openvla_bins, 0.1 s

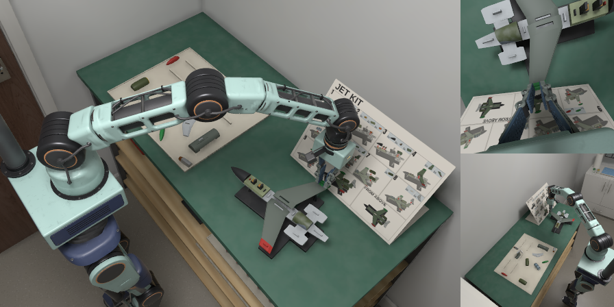R 277 77 1317, 0 60 80, -73 -54 41, 15. Base. Camera 1203, 0 -60 -80

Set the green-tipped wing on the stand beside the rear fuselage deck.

128 129 130 128 128 128 24 128 128 128
